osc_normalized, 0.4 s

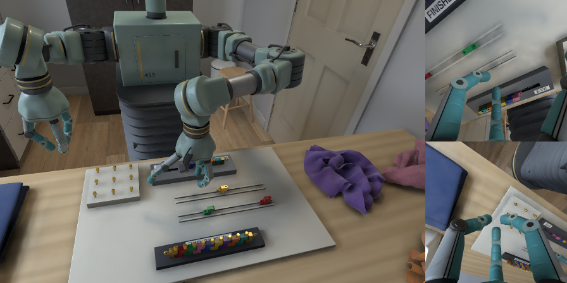R 418 -286 165, 0 0 -100, 1 100 0, 18, tips 0 -17 146, 14 9 146, -14 9 146. L 511 29 78, 0 0 -100, 0 -100 0, 86, tips 0 111 126, 18 -10 147, -18 -10 147. Base. Camera 987 -84 584, -75 24 -62, 26 96 6

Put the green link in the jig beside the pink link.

[0.000, 0.000, 0.000, 0.000, 0.000, 0.000, 0.74, 0.000, 0.000, 0.000, 0.000, 0.000, 0.000, 0.000, 0.000, 0.000, 0.283, 0.058, -0.066, 0.002, 0.000, -0.013, -0.21, 0.000, 0.000, 0.000, 0.000, 0.000, 0.000, 0.000, 0.000, 0.000, 0.000, 0.000, 0.000]
